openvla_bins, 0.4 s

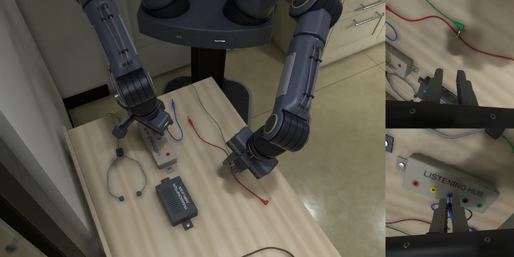R -98 9 971, 12 44 89, -82 -47 34, 7. L 98 92 886, -39 39 83, 66 75 -4, 20. Camera 1667, 0 -57 -82

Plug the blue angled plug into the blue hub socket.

128 128 128 128 128 128 0 169 162 116 88 167 109 47
